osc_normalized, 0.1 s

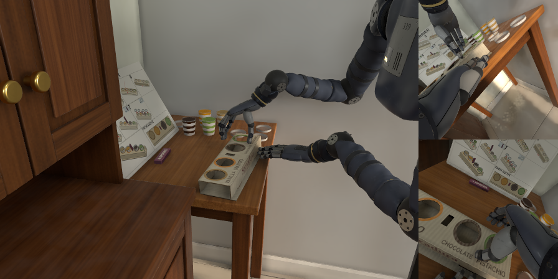R 484 -221 860, 7 22 -97, 99 -12 5, 70, tips 15 3 124, 21 89 126, 4 87 126, -13 90 121, -27 91 109. L 313 -180 770, 25 -22 -94, -81 49 -32, 32, tips 55 -104 74, 27 -144 97, 4 -157 98, -18 -145 97, -40 -123 85. Base. Camera 393 803 1302, 16 -90 -40, -99 -17 -1

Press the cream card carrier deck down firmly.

[-0.004, -0.001, -0.007, -0.006, -0.027, 0.000, -0.47, 0.000, 0.000, 0.000, 0.000, 0.000, 0.000, 0.000, 0.000, 0.000, 0.000, 0.000, 0.000, 0.000, 0.000, 0.000, 0.000, 0.000, 0.000, 0.000, 0.000, 0.000, 0.35, 0.000, 0.000, 0.000, 0.000, 0.000, 0.000, 0.000, 0.000, 0.000, 0.000, 0.000, 0.000, 0.000, 0.000, 0.000, 0.000, 0.000, 0.000]
